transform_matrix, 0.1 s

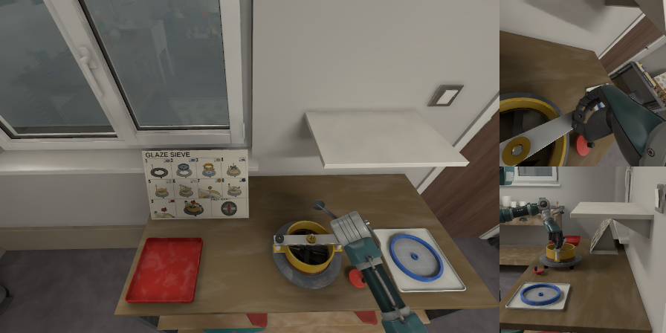R 457 -339 147, 0 -1 -100, 61 -79 1, 19, tips 20 29 124, 25 64 125, 5 62 125, -10 43 56, -22 42 51. Base. Camera 132 -9 820, 71 -3 -71, -4 -100 0
matrix: 0.790 0.614 0.000 0.457 0.614 -0.789 -0.010 -0.339 -0.006 0.008 -1.000 0.147; gripper: 0.019; thumb: 0.020 0.029 0.124; index: 0.025 0.064 0.125; middle: 0.005 0.062 0.125; ring: -0.010 0.043 0.056; little: -0.022 0.042 0.051
base: 0.000 0.000 0.000

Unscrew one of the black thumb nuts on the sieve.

matrix: 0.733 0.680 0.001 0.460 0.680 -0.733 0.000 -0.336 0.000 0.001 -1.000 0.146; gripper: 0.004; thumb: 0.008 0.062 0.110; index: 0.021 0.045 0.118; middle: 0.005 0.046 0.118; little: -0.021 0.042 0.051
